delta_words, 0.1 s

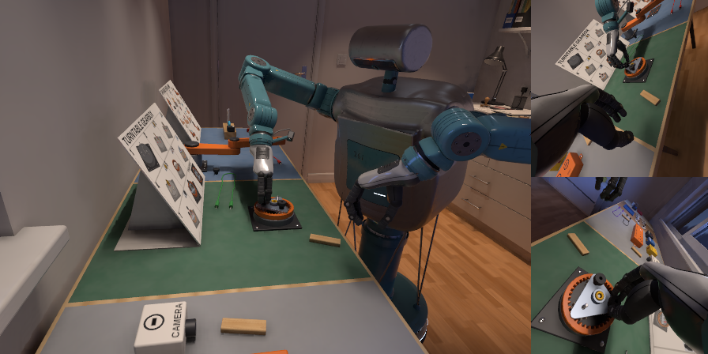R 13 372 756, 0 100 0, -1 0 -100, 16, tips 15 31 124, 24 62 125, 6 63 125. L 226 307 539, 0 100 0, 91 0 -42, 29, tips 15 -25 124, 24 -69 125, 6 -68 125. Base. Camera 440, 2 38 92, 100 -5 0

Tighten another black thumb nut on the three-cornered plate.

R away 1 tipaway 1 cw 19 close 15t502510497i499494498m500494498 L away 1 open 1t500500500i500501500m500500500 B500500500
